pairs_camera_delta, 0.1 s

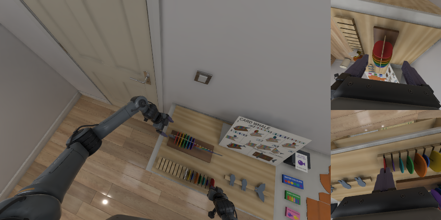R 298 498 817, 10 16 98, -93 -33 14, 3. L 18 119 843, 49 52 70, 38 -85 37, 94. Base. Camera 1041, 0 -39 -92

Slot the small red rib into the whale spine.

R: position x=+0 y=-3 z=-7 grip=-2 | base forward=+0 left=+0 turn_left=+0.0
